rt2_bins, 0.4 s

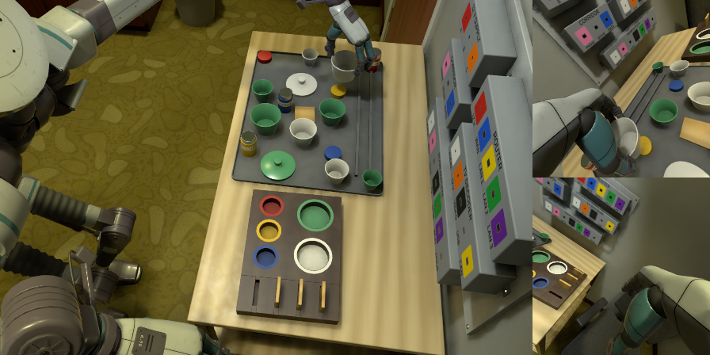R 576 -395 321, 0 0 -100, 100 0 0, 119, tips 21 -14 152, 30 130 154, 6 130 155. L 827 495 128, -1 0 -100, -86 52 1, 78, tips 21 -9 153, 33 -107 155, 9 -109 155. Base. Camera 727 -524 1060, -7 54 -84, 99 12 -1

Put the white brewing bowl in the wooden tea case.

0 128 128 128 128 128 128 0 128 128 128 128 128 128 128 128 128 122 53 134 128 128 124 119 128 128 128 128 128 128 128 128 128 128 128 128
